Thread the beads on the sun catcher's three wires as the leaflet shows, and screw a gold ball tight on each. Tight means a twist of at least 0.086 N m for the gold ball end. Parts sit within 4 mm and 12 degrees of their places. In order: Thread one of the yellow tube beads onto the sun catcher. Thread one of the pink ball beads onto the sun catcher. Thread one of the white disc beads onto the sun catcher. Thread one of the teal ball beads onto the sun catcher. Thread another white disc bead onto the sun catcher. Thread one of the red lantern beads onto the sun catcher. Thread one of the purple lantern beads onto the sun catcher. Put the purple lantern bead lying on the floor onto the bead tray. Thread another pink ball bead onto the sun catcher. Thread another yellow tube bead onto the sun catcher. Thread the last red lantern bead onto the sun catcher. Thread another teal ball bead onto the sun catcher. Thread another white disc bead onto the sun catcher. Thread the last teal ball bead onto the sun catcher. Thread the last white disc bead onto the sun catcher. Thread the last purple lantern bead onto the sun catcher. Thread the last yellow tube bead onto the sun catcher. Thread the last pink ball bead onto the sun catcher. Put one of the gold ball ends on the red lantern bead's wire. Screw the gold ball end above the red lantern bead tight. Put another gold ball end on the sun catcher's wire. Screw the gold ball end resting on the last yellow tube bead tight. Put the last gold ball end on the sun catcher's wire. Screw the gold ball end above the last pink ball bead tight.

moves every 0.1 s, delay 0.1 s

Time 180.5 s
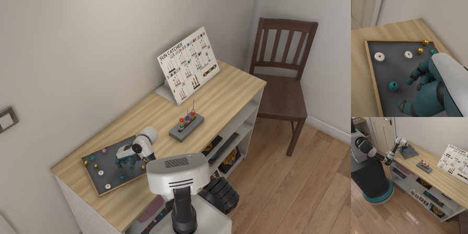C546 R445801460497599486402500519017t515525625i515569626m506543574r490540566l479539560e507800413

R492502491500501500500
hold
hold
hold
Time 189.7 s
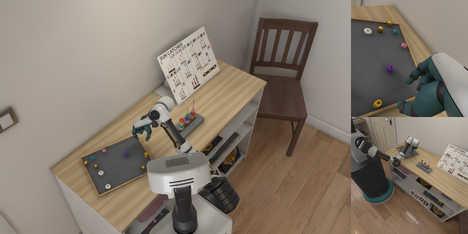C546 R460789494497599486402500519019t515523624i515570626m507543574r490540566l479539560e527783445

R456511466
R457510467
R457511467
R456512467
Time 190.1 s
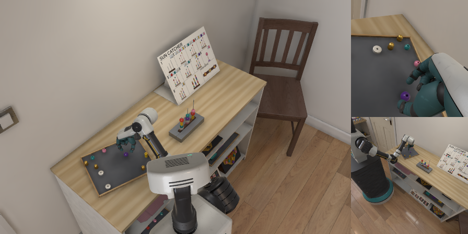C546 R443794481497599486402500519019t515523624i515570626m507543574r490540566l479539560e509789433

R457512467
R460510469
R463509471
R469507476
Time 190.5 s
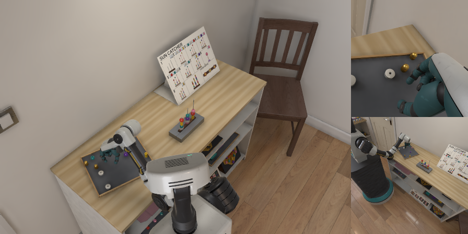C546 R425799469497599486402500519019t515523624i515570626m507543574r490540566l479539560e493789418

R474506480
R483504486
R492501492
hold
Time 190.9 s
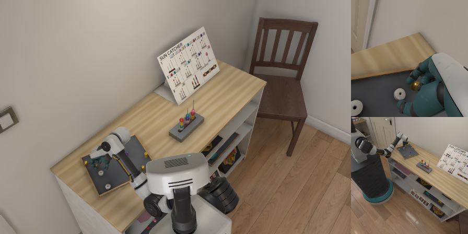C546 R416802462497599486402500519019t515523624i515570626m507543574r490540566l479539560e485787410

hold
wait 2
R500499500
R500499501
hold
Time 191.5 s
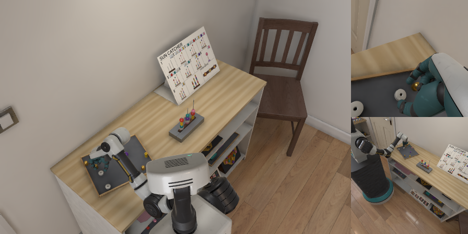C546 R416802462497599486402500519019t515523624i515570626m507543574r490540566l479539560e485787410

hold
hold
R500505498
R499511498
R499516498
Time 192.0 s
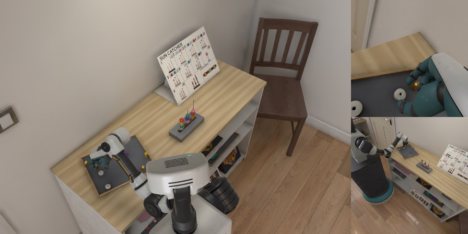C546 R416804462497599486402500519019t515523624i515570626m507543574r490540566l479539560e485787410

R499515499t500505500i500493500
R500511499
R500505499t500505500i500493500
Rt500505500i500493500
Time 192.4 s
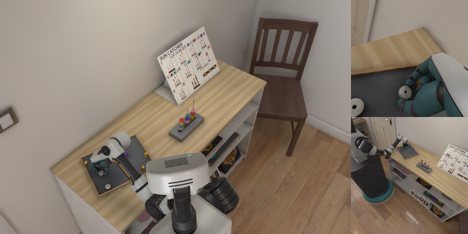C546 R415810462497599486402500519012t515527625i516565626m507544574r490540566l479539560e487789409

Rt500501500i500496499
Rt500505499i501493498m500500499r500500499l500500499
Rt501509497i502490496m500500497r500500497l501500497
Ri501491497
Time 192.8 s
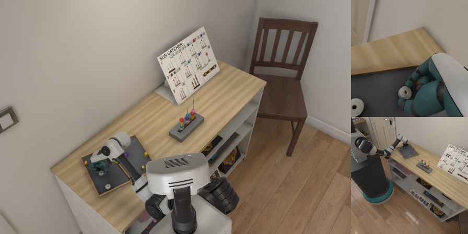C546 R415810462497599486402500519011t515527625i515562626m507544574r490540566l479539559e487789409

R503495501t501511497i501491497m500500497r500500497
R508489505500501500500i501491498m500500497r500500497l501500497
R517483512501502500500m500500497
R527479519500503500500m500500497r500500497
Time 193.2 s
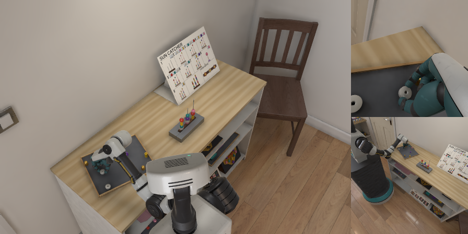C546 R418808464497599486402500520010t515528624i515562626m507544570r490540562l480539556e487789410

R535478525500504500500m500500497r500500497l500500498
R541477530500505500500
R543478532500505500500m500500497r500501497l500501498
R544479533500505500500
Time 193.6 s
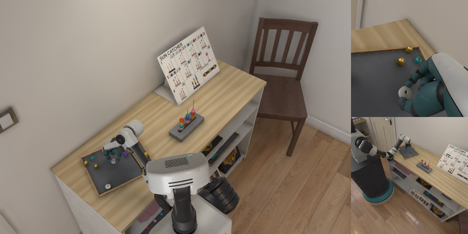C546 R432800475496599487403500525010t515528624i515562626m507544567r490540559l479539553e496790419

R544480532500505500500m500500497l500501499
R544480532500505500500
R544480532500505500500m500501498r499501499l500501499
R544480533500505500500
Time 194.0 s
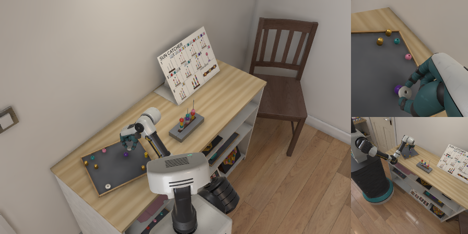C546 R450792488495599487405500532010t515528624i515562626m507544564r491541557l479540552e511789433

R544481532500505500500
R544481532500505500500t500510498r500502499l500501499
R544482532500505500500
R545481533500506500500
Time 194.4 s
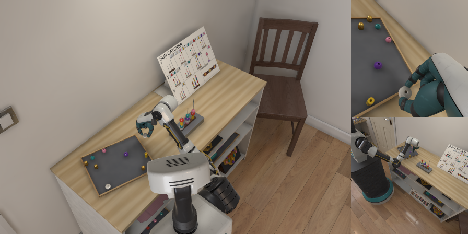C546 R468785501495599487408500539010t515528624i515562626m507545563r490542556l478541551e530783445

R545482533500506500500
R545481533500505500500
R544482533500505500500
R545481533500505500500
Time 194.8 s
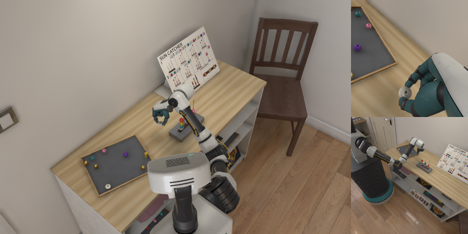C546 R486778515494599487411500545010t514528624i515562626m507545563r490543556l478542551e547773453

R544482533500505500500
R544482532501505499500
R544482532501506499500
R545482532501506500500
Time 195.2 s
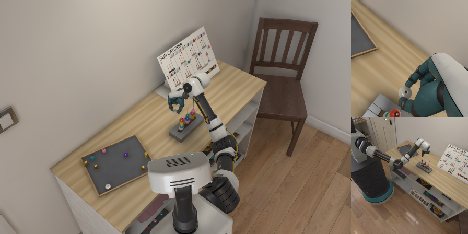C546 R505772528493599488414500552010t514528624i515562626m507545563r490543556l478542551e555762457

R542483530500505500500
R537485526500504500500
R529488521501503499500
R522492515501503499500
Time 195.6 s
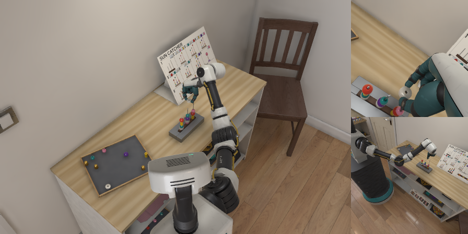C546 R521766540491599488418500557010t514528624i515562626m507545563r490543556l478542551e553752461

R514494509t502510498
hold
hold
hold
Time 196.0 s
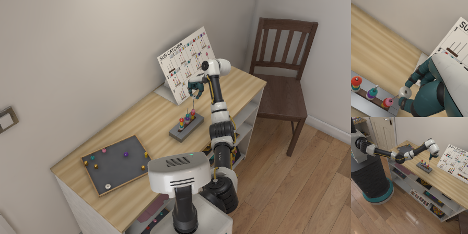C546 R526765544492599489419500559010t515528625i515562626m507545563r490543556l478542551e550745463

hold
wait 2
R500498496
hold
hold
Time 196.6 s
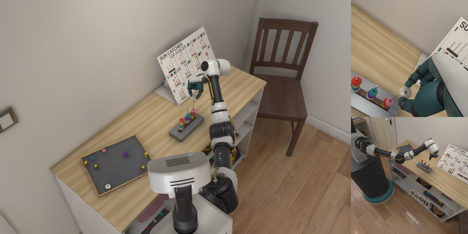C546 R526765544492599489419500559010t515529625i515562626m507545563r490543556l478542551e550746463

hold
R500498497
R499500497
R499502498
R499503498
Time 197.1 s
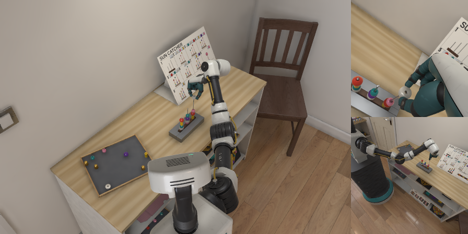C546 R526765544492599489419500559010t515528625i515562626m507545563r490543556l478542551e551746463

R500504498
R500503497
R501502497
R500500497
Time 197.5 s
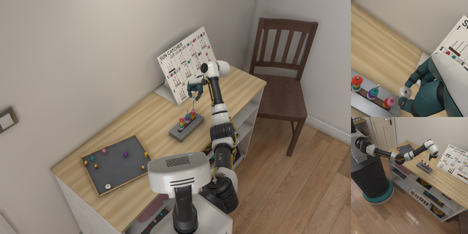C546 R526767544492599489419500559010t515528625i515562626m507545563r490543556l478542551e551747462

R500499498
hold
hold
hold
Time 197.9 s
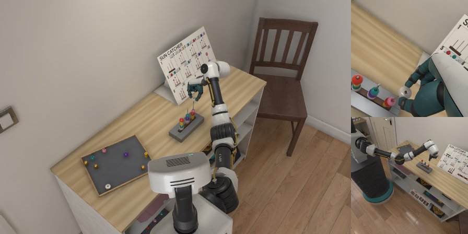C546 R526768544492599489419500559010t515528625i515562626m507545563r490543556l478542551e551748462

R500508497
R500518497
R501528497
R501530498
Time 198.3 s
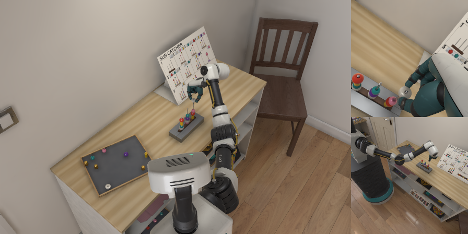C546 R526771544492599489419500559010t515529625i515562626m507545563r490543556l478542551e553750462

R501528498
R500522498t501507498i501492498
R500513497t500502499i500497499
R500505497t500499500i500501500
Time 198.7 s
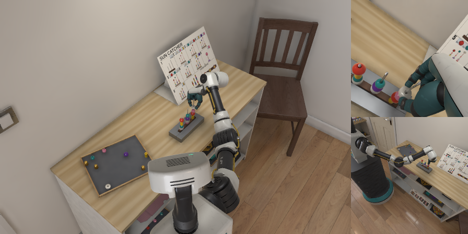C546 R526783544492599489419500559010t515528625i515562626m507545563r490543556l478542551e555754460

Rt500497500i500503500
R500498498t500495500i500505500
Rt500494500i500508499m500499505r500500503l500499504
Rt500498500i500505500m500499504r500499504l500499503
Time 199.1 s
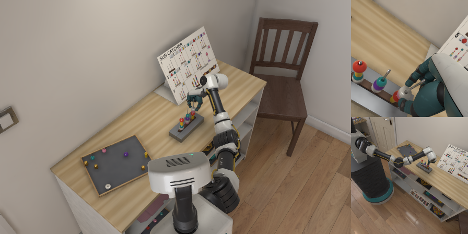C546 R526785544492599489419500559015t515525625i515565626m507545563r490543556l478542551e556755459

Rm499499508r500498507l501498506
R500492497m499500506l500500503
R500482497t500501500i500499500m499500506r500500503l500500503
R500468498m500500502r500500502l500500502
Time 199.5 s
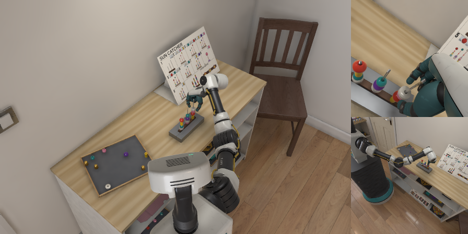C546 R526784544492599489419500559019t515523625i515571626m506543570r490541562l478540556e555755459

R500456498m500500502r500500502
R490460492t500502500i500498500r500499503l501499502
R471478483r500500502
R455497475t500501500m500500501r500499501
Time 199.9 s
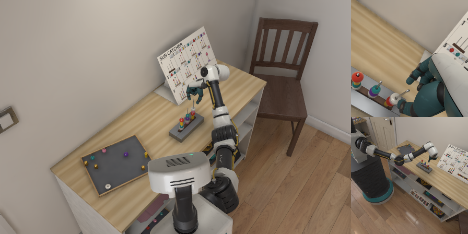C546 R525770544492599489419500559018t515524625i515570626m506543573r490541565l478540558e553750462

R450508472l500500501
R451510472
R450511472
R450511473
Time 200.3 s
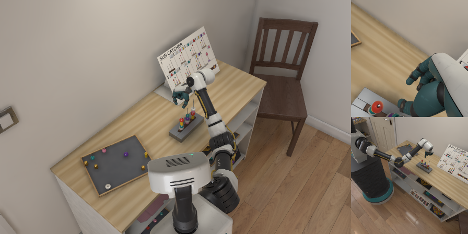C546 R506772534493599489419500559016t515525625i515569626m506543574r490540566l479539560e551760458

R450511473
R451512473
R451512473
R451512474
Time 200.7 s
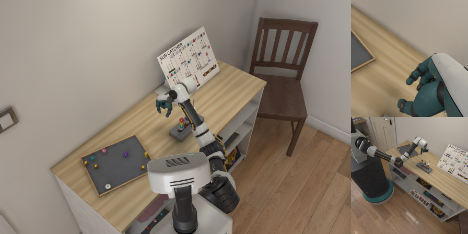C546 R486777524492599489419500559016t515525625i515569626m506543574r490540566l479539560e540770455

R451512474
R451512473
R451512473
R450512473
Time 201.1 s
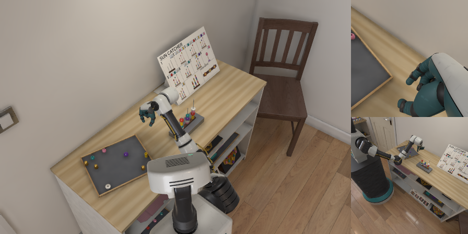C546 R466783514492599489419500559016t515525625i515569626m506543574r490540566l479539560e523778448

R451512474
R451513473
R451513473
R451513473
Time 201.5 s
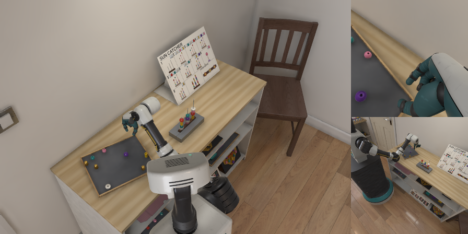C546 R445789505492599489419500559016t515525625i515569626m506543574r490540566l479539560e506781439

R451513474
R451513474
R452513474
R453512474
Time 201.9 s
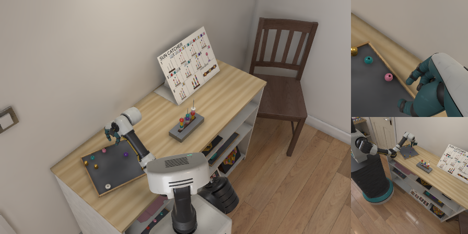C546 R425795495492599488419501559016t515525625i515569626m506543574r490540566l479539560e491780428

R457511476
R464510480
R471507484
R480505488
